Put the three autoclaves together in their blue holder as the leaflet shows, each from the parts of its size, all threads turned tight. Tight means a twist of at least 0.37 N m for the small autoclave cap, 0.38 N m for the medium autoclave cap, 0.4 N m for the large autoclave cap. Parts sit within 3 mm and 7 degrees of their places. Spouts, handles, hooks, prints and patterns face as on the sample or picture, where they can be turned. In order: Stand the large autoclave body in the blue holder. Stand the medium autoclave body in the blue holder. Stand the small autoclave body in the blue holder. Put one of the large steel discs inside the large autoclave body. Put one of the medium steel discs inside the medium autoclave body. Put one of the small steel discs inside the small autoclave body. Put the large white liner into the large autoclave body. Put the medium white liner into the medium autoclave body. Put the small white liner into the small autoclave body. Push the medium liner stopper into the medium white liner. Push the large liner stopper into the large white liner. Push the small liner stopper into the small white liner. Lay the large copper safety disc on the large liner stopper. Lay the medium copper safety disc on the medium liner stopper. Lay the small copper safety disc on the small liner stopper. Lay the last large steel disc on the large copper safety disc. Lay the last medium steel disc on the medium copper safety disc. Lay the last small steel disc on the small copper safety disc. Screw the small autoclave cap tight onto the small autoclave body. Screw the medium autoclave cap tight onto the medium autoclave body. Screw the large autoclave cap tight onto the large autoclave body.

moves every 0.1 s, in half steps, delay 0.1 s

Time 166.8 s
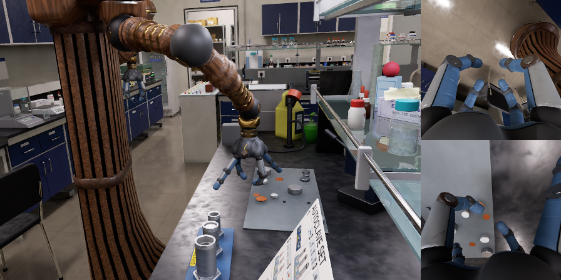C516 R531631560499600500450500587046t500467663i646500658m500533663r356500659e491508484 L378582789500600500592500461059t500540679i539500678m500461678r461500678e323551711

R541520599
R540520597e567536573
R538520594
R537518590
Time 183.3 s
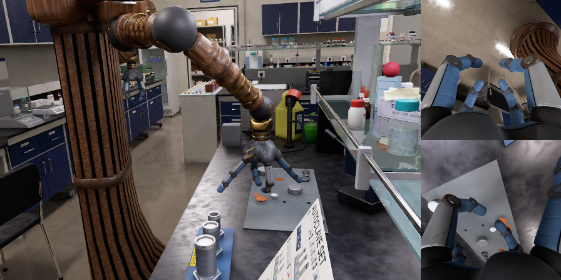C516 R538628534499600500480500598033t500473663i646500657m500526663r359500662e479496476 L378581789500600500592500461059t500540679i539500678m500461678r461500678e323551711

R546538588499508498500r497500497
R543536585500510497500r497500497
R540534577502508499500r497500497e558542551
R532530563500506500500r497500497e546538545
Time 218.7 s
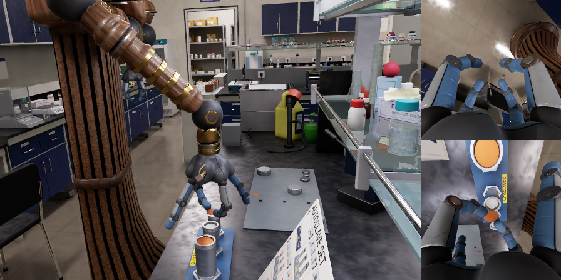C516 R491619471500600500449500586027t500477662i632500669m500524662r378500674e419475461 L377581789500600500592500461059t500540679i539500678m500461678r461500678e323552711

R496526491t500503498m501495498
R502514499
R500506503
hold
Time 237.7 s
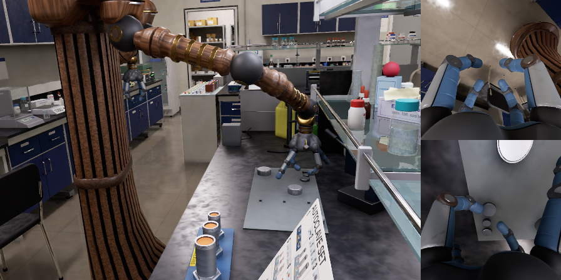C516 R593643602499600500447499585047t500467663i646500658m500533663r354500657e525525539 L378582790500600500592500461059t500540679i539500678m500461678r461500678e323552711

hold
hold
hold
R499500498
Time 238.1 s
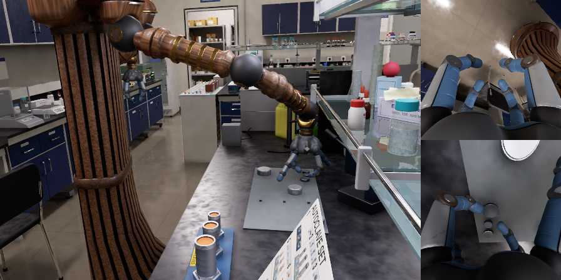C516 R593644601500600500448500585047t500467663i646500658m500533663r354500657e524525539 L378582790500600500592500461059t500540679i539500678m500461678r461500678e323552711

hold
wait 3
R498498497
R496498495
R496498495
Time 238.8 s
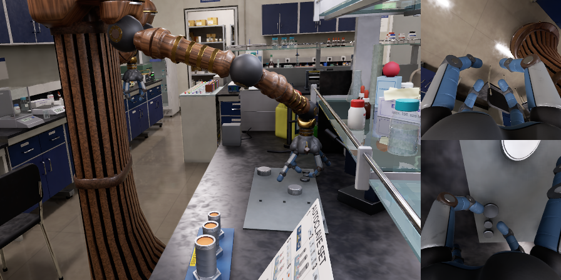C516 R593644601500600500448500585047t500467663i646500658m500533663r354500657e524526539 L378582790500600500592500461059t500540679i539500678m500461678r461500678e323552711

hold
hold
hold
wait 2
R499510498
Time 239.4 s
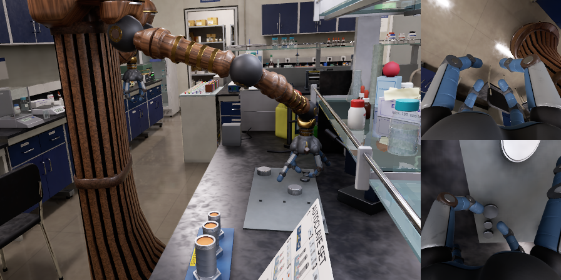C516 R593644601500600500448500585047t500467663i646500658m500533663r354500657e524526539 L378582790500600500592500461059t500540679i539500678m500461678r461500678e323552711

R499520498
R497522500
R497516500
hold
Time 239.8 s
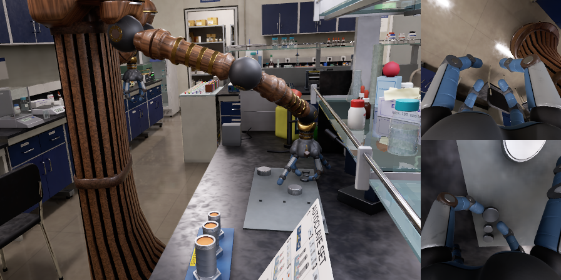C516 R593649601500600500448500585047t500467663i646500658m500533663r354500657e524529540 L378582790500600500592500461059t500540679i539500678m500461678r461500678e323552711

R500500500
hold
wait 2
Rt500504500m500495500
hold
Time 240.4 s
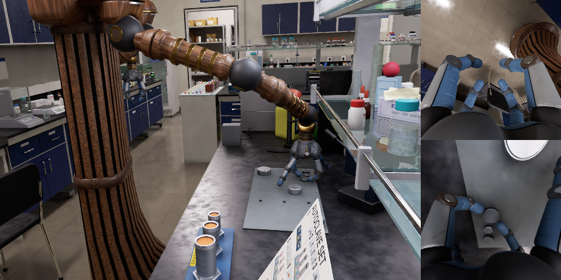C516 R593649601500600500448500585045t500468663i646500658m500532663r354500657e524529541 L378582790500600500592500461059t500540679i539500678m500461678r461500678e323552711

Rm500495500
Rt500504500m500495500
Rt500505500m500495500
Rt500505500m500495500
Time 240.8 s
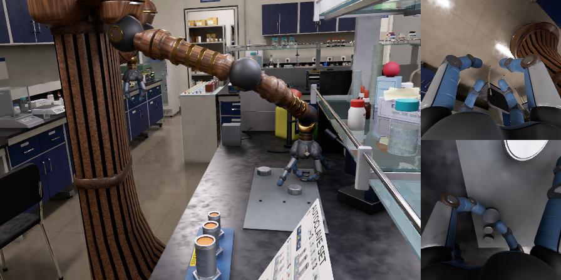C516 R593649601500600500448500585034t500473663i646500658m500527663r354500657e524529541 L378582790500600500592500461059t500540679i539500678m500461678r461500678e323552711

Rt500500499m500499499
Rt500505496i497500502m500491494r503500502
Rt500510493i492500506m500484489r506500506
Rt500513491i492500506m500480486r508500506
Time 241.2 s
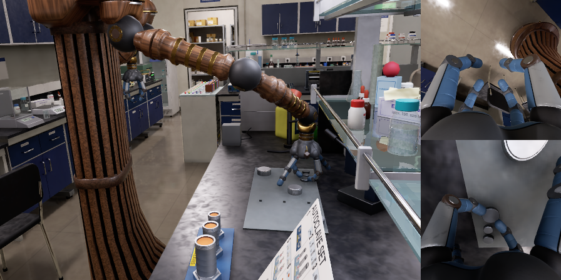C516 R593649601500600500448500585033t500473663i643500659m500526663r356500659e524529541 L378582790500600500592500461059t500540679i539500678m500461678r461500678e323552711

Ri492500506r508500506
R498494497t500514491i492500506m501479486r508500506
R496484498i492500505r508500505
R496472498i492500505r508500505
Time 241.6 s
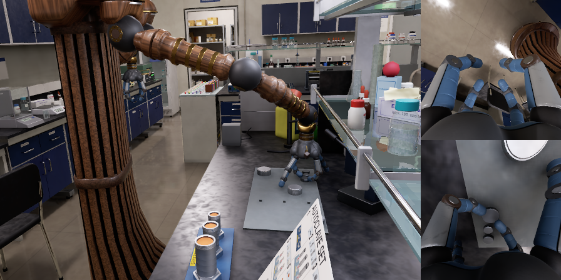C516 R593648601500600500448500585033t500473663i633500667m499526664r366500667e524528540 L378582790500600500592500461059t500540679i539500678m500461678r461500678e323552711

R490462493i492500505m501479485r508500505e503472480
R474454482i493500504r508500505e497462460
R452456469i492500504r509500505e488462437
R431468454i493500504r509500504
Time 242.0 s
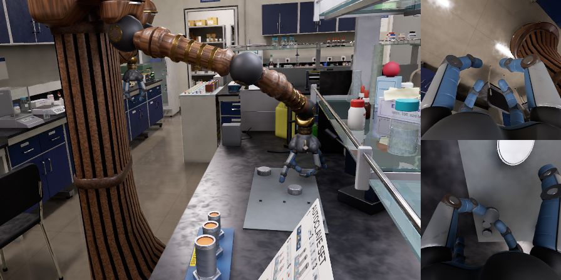C516 R589640599501600500448500585033t500474664i624500673m499526664r376500673e523520530 L378582790500600500592500461059t500540679i539500678m500461678r461500678e323552711

R423478440i494500503r507500503
R423480427i495500503r504500502
R429480418e454474415
R435482413e452468419
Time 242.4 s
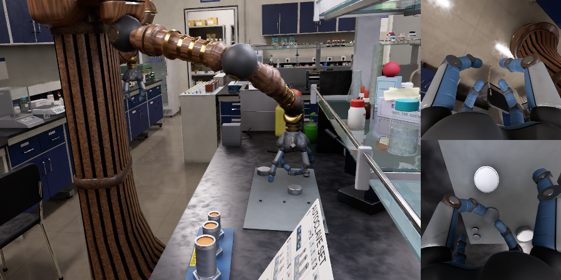C516 R573635585501600500448500585033t500474664i617500677m499526664r384500676e513515510 L378582790500600500592500461059t500540679i539500678m500461678r461500678e323552711

R439482408e446472421
R441482407500502503500e440476423
R444482407e439472428
R443482410e437468432
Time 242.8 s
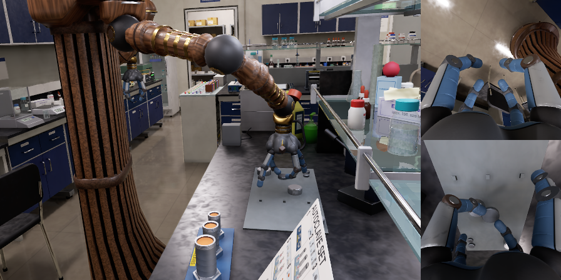C516 R558631562501600500448500586033t500474664i615500677m499526664r384500677e500508493 L378582790500600500592500461059t500540679i539500678m500461678r461500678e323551711

R444482407e435464436
R444482407
R445480409
R445480409
